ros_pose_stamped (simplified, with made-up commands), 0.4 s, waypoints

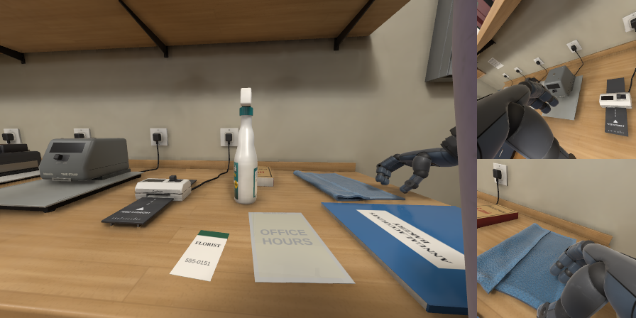R 282 -620 41, 35 33 -88, 79 -61 8, 41, tips 16 12 106, 26 68 106, 7 68 106. L 499 -26 370, 0 0 -100, -100 0 0, 83, tips 17 11 104, 26 -92 107, 7 -92 107. Head -40 9. Camera 238 -61 163, 76 -64 -15, -64 -77 0
right_pose: {position: {x: 0.2824, y: -0.6201, z: 0.0407}, orientation: {x: -0.866, y: -0.434, z: -0.238, w: 0.074}}
right_gripper: {position: 0.0410}
right_thumb: {thumb_x: 0.0163, thumb_y: 0.0119, thumb_z: 0.1056}
right_index: {index_x: 0.0263, index_y: 0.0685, index_z: 0.1064}
right_middle: {middle_x: 0.0072, middle_y: 0.0685, middle_z: 0.1064}
left_pose: {position: {x: 0.4993, y: -0.0257, z: 0.3696}, orientation: {x: 0.707, y: -0.707, z: -0.001, w: 0.000}}
left_gripper: {position: 0.0826}
left_thumb: {thumb_x: 0.0168, thumb_y: 0.0108, thumb_z: 0.1042}
left_index: {index_x: 0.0263, index_y: -0.0918, index_z: 0.1066}
left_middle: {middle_x: 0.0072, middle_y: -0.0918, middle_z: 0.1066}
head: {pan: -0.700, tilt: 0.150}

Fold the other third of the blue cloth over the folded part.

right_pose: {position: {x: 0.2820, y: -0.6194, z: 0.0201}, orientation: {x: -0.866, y: -0.434, z: -0.238, w: 0.073}}
right_gripper: {position: 0.0408}
right_thumb: {thumb_x: 0.0164, thumb_y: 0.0116, thumb_z: 0.1056}
right_index: {index_x: 0.0263, index_y: 0.0679, index_z: 0.1065}
right_middle: {middle_x: 0.0072, middle_y: 0.0679, middle_z: 0.1065}
left_pose: {position: {x: 0.4993, y: -0.0256, z: 0.3696}, orientation: {x: 0.707, y: -0.707, z: -0.001, w: 0.000}}
head: {pan: -0.701, tilt: 0.150}
